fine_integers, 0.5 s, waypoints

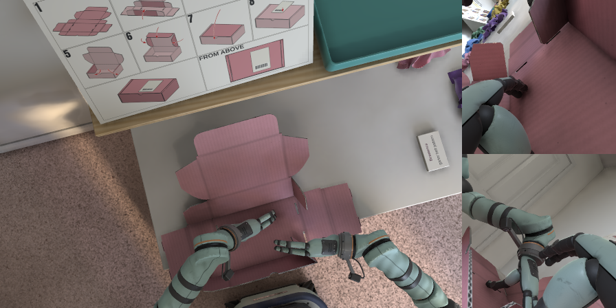R 491 -60 89, 23 69 -69, 22 66 72, 81, tips 12 -12 103, 18 89 104, 3 90 105. L 551 25 -2, 0 -2 -100, -24 97 -2, 81, tips 13 31 89, 18 -110 90, 5 -111 91. Base. Camera 647 51 1184, 9 -2 -100, -25 -97 0
49145,-6031,8892,4451,27448,11741,8060,1206,-1191,10267,1798,8920,10388,346,8964,10526,55125,2493,-214,-3816,31157,-298,8060,1287,3129,8893,1795,-11027,8984,460,-11064,9060,0,0,0

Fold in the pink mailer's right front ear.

47655,-3920,7932,4313,27513,11793,8060,1245,-968,10350,1776,8978,10369,345,8951,10527,54998,2635,-1026,-3901,31220,6,8060,1497,3041,9022,1781,-10986,8986,475,-9961,9659,13,39,-4
